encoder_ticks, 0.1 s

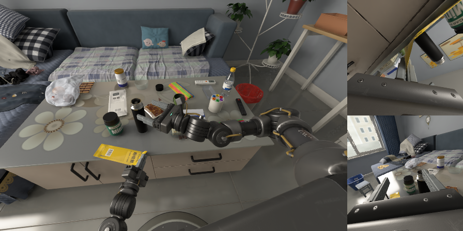R joints 58 42 -89 128 26 -33 -129, 538 -44 724, 71 71 -1, 71 -71 0, 85. L joints -11 2 -26 103 -4 -4 -60, 481 19 476, 87 -49 -4, 30 45 84, 2. Torso joints 400. Base. Camera 130 -24 1097, 67 -21 -72, -30 -95 0
2705,2526,1031,3504,2340,1668,580,85,1918,2072,1758,3219,2001,1999,1361,2,400,0,0,2048

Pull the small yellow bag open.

2698,2527,1031,3505,2348,1672,570,85,1920,2067,1790,3280,1976,1968,1504,0,403,0,0,2048
